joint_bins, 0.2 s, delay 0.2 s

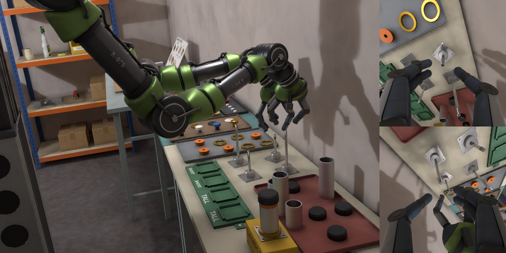R joints -13 26 83 -6 -70 -130, 685 -36 1014, 8 43 -90, -89 44 13, 41, tips 0 -29 145, 12 28 146, -12 28 146. L joints -12 32 66 16 -63 154, 699 62 957, -2 2 -100, 81 -58 -2, 42, tips 0 31 145, 12 -29 147, -12 -29 147. Torso joints 729. Base. Camera 68 -1099 1439, 27 91 -33, 94 -31 -10

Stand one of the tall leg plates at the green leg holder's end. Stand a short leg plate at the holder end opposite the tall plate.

128 126 114 127 144 130 83 128 128 128 128 128 128 128 128 128 128 129 117 130 138 124 87 128 128 128 128 128 128 128 128 128 128 128 128 128
